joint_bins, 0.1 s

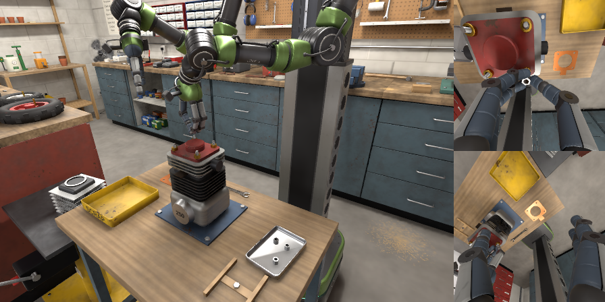R joints 22 15 107 41 -106 121, 535 -335 385, 0 0 -100, -59 -81 0, 126, tips 0 -75 146, 12 74 147, -12 74 147. L joints -34 23 76 36 -81 115, 509 -142 272, 0 0 -100, -15 -99 0, 1, tips 0 9 145, 12 -7 146, -12 -12 146. Torso joints 829. Base. Camera 1027 395 549, -70 -56 -44, -61 79 -4

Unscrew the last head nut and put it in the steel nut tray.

128 128 128 128 128 128 255 128 128 128 128 128 128 128 128 128 131 124 137 127 128 135 0 128 128 128 128 128 128 128 128 128 128 128 128 128
